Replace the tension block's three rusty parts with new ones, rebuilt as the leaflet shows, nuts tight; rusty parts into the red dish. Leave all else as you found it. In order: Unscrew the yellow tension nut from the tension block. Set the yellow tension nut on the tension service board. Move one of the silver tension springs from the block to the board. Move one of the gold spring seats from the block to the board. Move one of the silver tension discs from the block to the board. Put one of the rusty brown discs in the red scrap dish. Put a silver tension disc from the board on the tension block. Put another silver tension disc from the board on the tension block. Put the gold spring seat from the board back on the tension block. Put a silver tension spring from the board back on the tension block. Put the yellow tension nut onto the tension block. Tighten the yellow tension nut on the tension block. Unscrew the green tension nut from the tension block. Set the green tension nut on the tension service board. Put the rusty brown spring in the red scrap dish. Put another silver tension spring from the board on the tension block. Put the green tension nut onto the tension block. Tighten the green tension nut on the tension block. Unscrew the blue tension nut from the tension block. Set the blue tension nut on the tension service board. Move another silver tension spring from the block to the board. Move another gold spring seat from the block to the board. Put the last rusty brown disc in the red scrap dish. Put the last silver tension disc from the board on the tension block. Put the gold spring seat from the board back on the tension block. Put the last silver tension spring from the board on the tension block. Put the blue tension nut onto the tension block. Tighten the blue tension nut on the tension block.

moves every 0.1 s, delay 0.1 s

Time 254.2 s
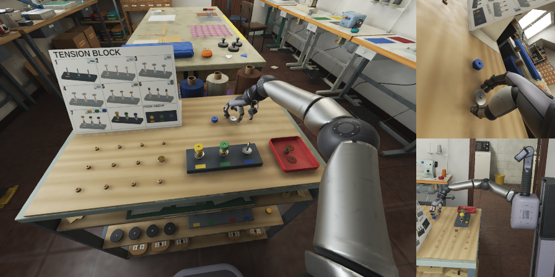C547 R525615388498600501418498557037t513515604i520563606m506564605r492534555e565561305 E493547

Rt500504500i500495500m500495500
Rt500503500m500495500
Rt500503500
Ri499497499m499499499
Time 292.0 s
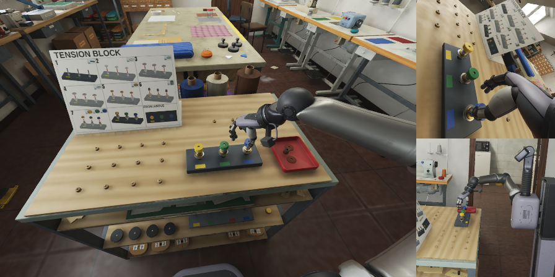C547 R523598341500600500426500567042t515510604i520564606m505565605r492534555e594552276 E493547

R509500521t497506500
R520500515t492506500
R524501502t492501500
R522501489t493497501
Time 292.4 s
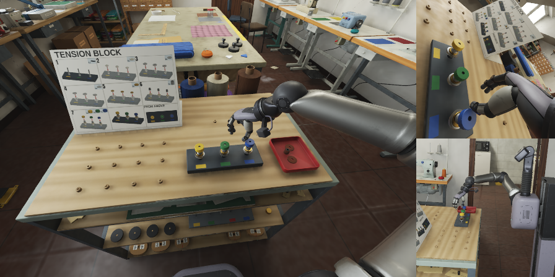C547 R526597347500600500426500568032t515520604i520564606m505565605r492534555e594552276 E493547

R513501480t495494501
R502500476t499492501
R490500479t502492501
R481500485t505493500e499499501
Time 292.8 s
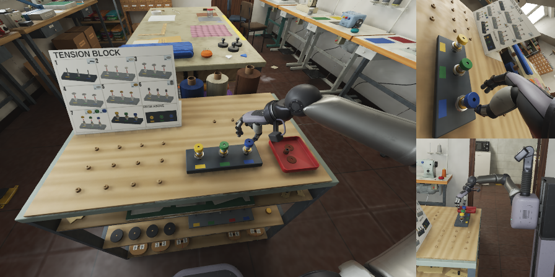C547 R529598341499600500426499567036t505516604i520564606m505565605r492534555e598556272 E493547

R477500496t508497500
R477500507t509502500
R485500518t507506500
R495499524t504509500
